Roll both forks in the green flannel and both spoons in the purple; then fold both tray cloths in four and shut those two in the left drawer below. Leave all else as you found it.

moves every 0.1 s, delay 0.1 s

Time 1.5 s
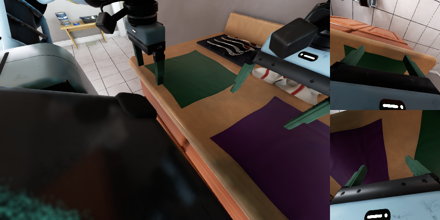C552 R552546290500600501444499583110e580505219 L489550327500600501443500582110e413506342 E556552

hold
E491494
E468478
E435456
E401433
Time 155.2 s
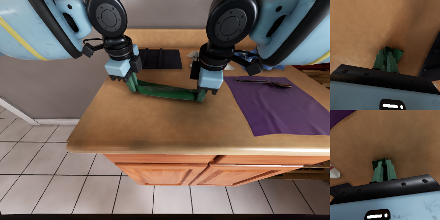C548 R529562320503599517479517404008e600511283 L471563334504599517521483596010e404515287 E500549

R500501500500500500497 L500501500500500500497
hold
L499501500500500500497
hold
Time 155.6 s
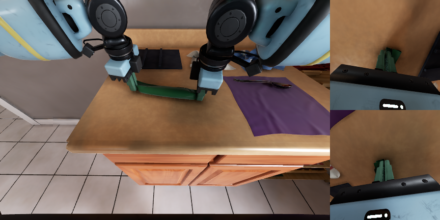C548 R529562320503599517479517404003e600511283 L471563334504598517521483596004e404515286 E500549

hold
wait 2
L500501501500500500507
hold
hold
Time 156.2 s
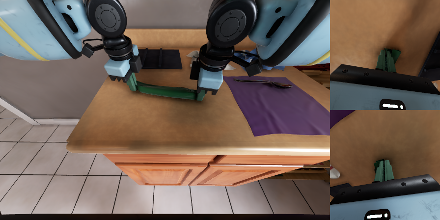C548 R529562320503599517479517404003e600511283 L471563334504598517521483596004e404516286 E500549

L500500500
R500499500 L500499500
R500496500499500500500 L500496500499500501500
R500492501498500500500 L500492501497500501500
R500488502496500501500 L500489501496499501500
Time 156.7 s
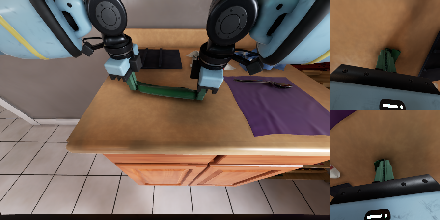C548 R529560320503599515479516403003e599511283 L471561334503599515521485597004e405515287 E500549

R499486501494500501497 L499487500494499502500
R498486500493499501500 L498487497493499502500
R497488498491498501500 L497488493492498502500
R496490496489497501507e491497503 L495490489490496502500
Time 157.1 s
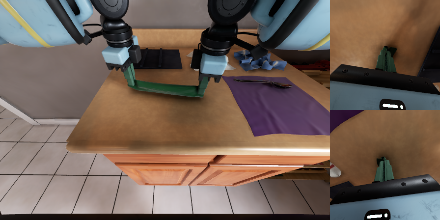C548 R528555320502600504480505402003e597510284 L470556333501600505519495598004e408513287 E500549

R494492494488495502500 L493491485488495502500
R494493493488494502500 L492493483487494501500
R493494492488495501500 L492494482488494501500e499498499
R493494492488495501500 L492494481488495502500e497497497
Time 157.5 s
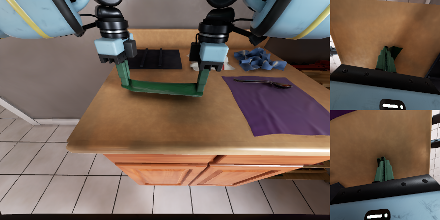C548 R526552317500599487488487402003e592510286 L467553326499599486511514598004e409512287 E500549

R494495492488494501500 L492494481488495502500e499498499
R495495493488495502500 L493494483488494502500
R495495494490496501500 L493495486490495502500
R496496495493497501500 L494496489493497501500e496497497
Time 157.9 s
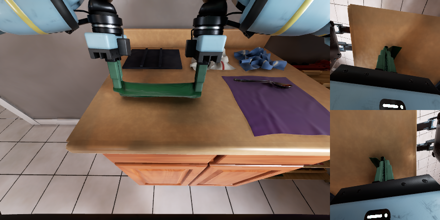C548 R523549314499595470496470405003e587512288 L464551318498595470504530595004e408511287 E500549

R497497497496498501500 L496497492495498500500e496495496
R499499498498499500500
R500500500 L500500499
hold
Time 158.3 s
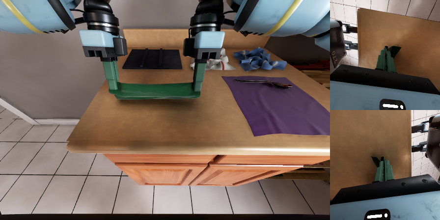C548 R523549313500594466498466406003e586512289 L463550316499594466502534594004e407510286 E500549

hold
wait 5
R500500499498500500500 L500501499498500500500
R500501497495500500500 L500501497495500500500
R499501496491500501500 L500501496491500501500
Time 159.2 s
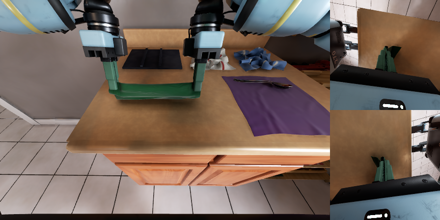C548 R523549313500593464498464407003e585513290 L463550316499593464502536593004e408511287 E500549

R499501495487500501500 L500501495487500501500e509503504
R499502495485500500500 L500502495485500501500e511502504
R500503496485500500500e490505504 L500503496486500500500e514494503
R500504500490500501500e492501502 L500504500490500500500e511494501
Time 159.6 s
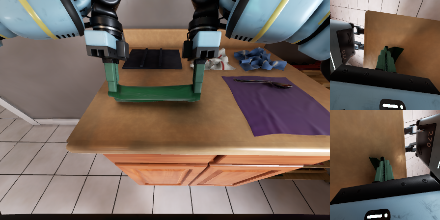C548 R522549311499585447498447415003e581516292 L463551314498585447502553585004e412511288 E500549

R500505503495500500500e494500501 L500504503e508497502
R500507507499500500500 L500507506e505502502
R500508509502500500500 L500507509501500500500e505502502
R501507511504500500500 L500507512503500500500
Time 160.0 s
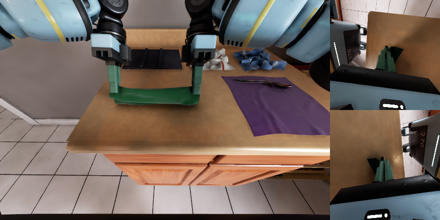C548 R522552313498581442498442419003e579517292 L463553316498581442502558581004e415511289 E500549

R501506512505500500500 L500506513505500500500
R500506513506500500500 L500506512506500500500
R500505513507500500500 L500505512507500500500
R500504513510500500500 L500504513510500499500
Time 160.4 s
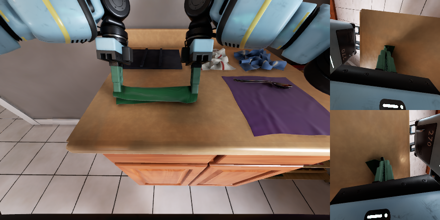C548 R522555318499585448498448415003e578517293 L463556321498585448502552585004e417511290 E500549

R500503513514500499500 L501504513514500499500
R500502512515500499500 L500503512515500499500e491489493
R500502511514500500500 L500503510514500500500e491490493
R500502509511500500500 L500501509511500500500
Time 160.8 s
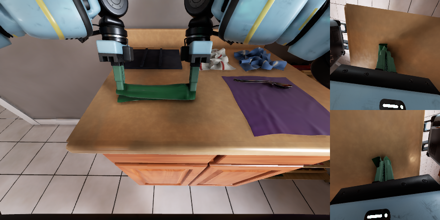C548 R522556323499594466498466406003e581515291 L463558327499594466502534594004e413508287 E500549

R500501506507500500500 L500501507507500500500
R500501503503500500500
hold
L500500500
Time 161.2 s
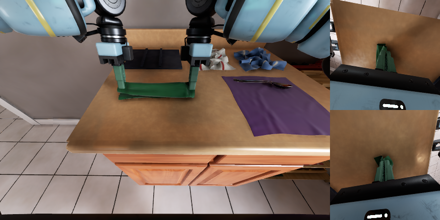C548 R522557325499597474498474403003e582514291 L463558329499597474502526597004e412508287 E500549

hold
L500500500501500500500
R500501500502500500500 L500501500503500500500
R500501500505500500500e505494497 L500501500505500499500
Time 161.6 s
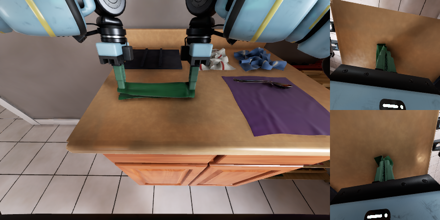C548 R522557325499597474498474403003e582514291 L463558329499597475502525597004e412507286 E500549

R501501501510500500500 L500501500509500499500
R501502501513500500500 L500501501513500499500
R501502500515500499500 L500502501516500499500
R500502500516500499500 L500502500516501499500
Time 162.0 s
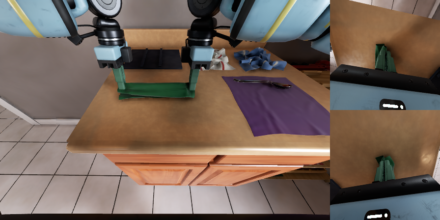C548 R523558326499599490498490401003e587511288 L464559329500600490502510600004e405506283 E500549

R500501498517500500500 L499502498516501500500e481502491
R500501497517500500500 L499502497517500500500e480508493
R500501496516500500500 L499501497517500500500e482509494
R500501495516500499500 L499500496516500499500
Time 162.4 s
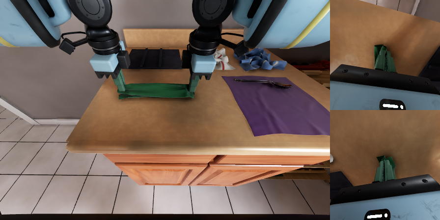C548 R522558325500599515498515401003e594508284 L463559328501599515502485599004e397507280 E500549

R501501495516500499500 L499501495516500499500e485506493
R500501495516499499500 L499501495517500500500e486510495
R500502495516500500500e508502497 L500502495517500500500
R500502494516500500500e506505499 L500502495516500500500
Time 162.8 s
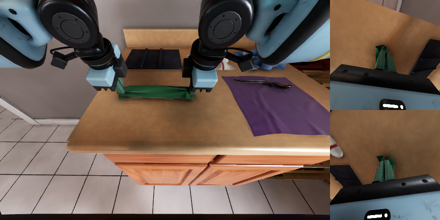C548 R522558323501592539498539408003e598506282 L463559326501592539502461592004e391510277 E500549

R500503494516500499500e503501499 L499502494516500500500
R500503494516500499500 L499503494516500499500
R500503494515500499500e500504502 L499502495515501499500
R501502494514500500500e501510504 L500502495514501500500
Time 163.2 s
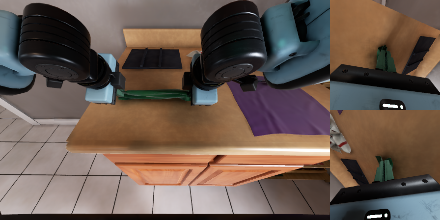C548 R522559320501580560499560420003e599507282 L463560323502580560502440580004e388511275 E500549

R500502496510500500500e499508504 L500502495511500500500
R500502497506500500500 L500501496507500500500
R500501498503500499500
hold
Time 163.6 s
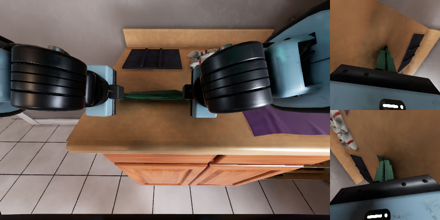C548 R522559318501571570499570429003e598509283 L463560321502571571502429571004e387512274 E500549

L500501500
hold
hold
hold
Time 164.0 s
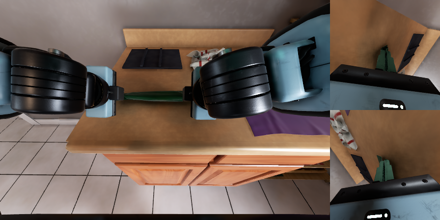C548 R522559318501571570499570429003e598509283 L463561321502571571502429571004e387512274 E500549

R500500500500500500513 L500500500500500500512
hold
hold
hold
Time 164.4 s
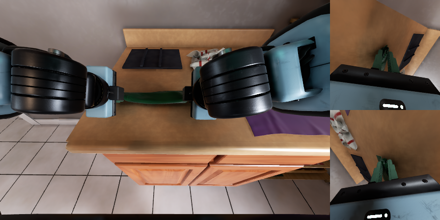C548 R522559318501571570499570429016e598509283 L463561321502571571502429571016e387512274 E500549

hold
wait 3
R500499498 L499499498
R501499496 L498499496
R502497493 L497497493500499500500
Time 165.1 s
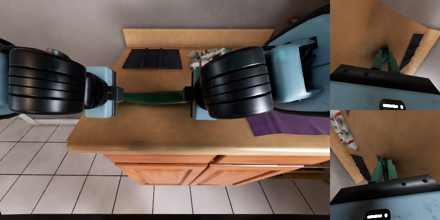C548 R523559317501571570499570429016e598508283 L463560320502571571502429571016e387512274 E500549

R503496491500501500505 L496496491500499500505e496503498
R504494489498501501500 L495494489498499500500
R504492488495500501504 L494493488495500500507
R504490488493500500500 L495490489493500500500e494501495
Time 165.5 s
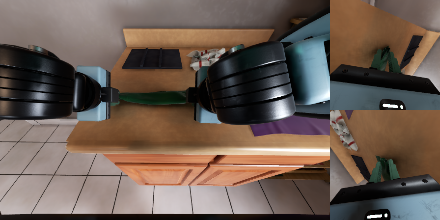C548 R524557312501573568498568427025e600507281 L461558316501573568501432573025e384511272 E500549

R505489490492500500500 L495489490491500500500e495504497
R505490493489500500500 L495490493489500501500e498502499
R504491496486500500500 L497491496487500501500e501496499
R503491499485500501500 L498492499485499500500
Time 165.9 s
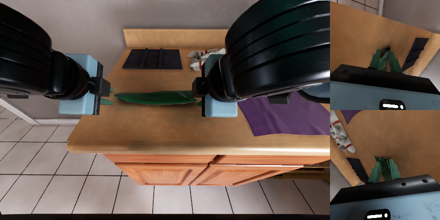C548 R526552309501583555498555417025e603505279 L459554313501583556502444583025e383512271 E500549

R503492500485500501503 L498492500485499500503
R503493501485500500500 L498492501485500501500
R502493502485500500504 L498492501485500501503
R502492502485500500500 L498492501485500500500
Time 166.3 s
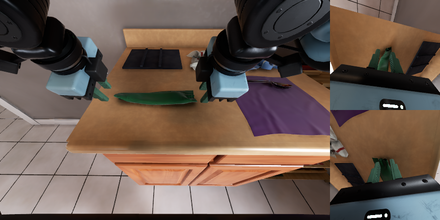C548 R527549309501594535498535406029e603506279 L458550313500593536502464593029e386510273 E500549

R502492502486500500500 L499492501485500500500
R502492501486500500500 L499492501486500501500
R503493501487500500500 L499493501487500501500
R502495501490500500500 L499495502490500501500
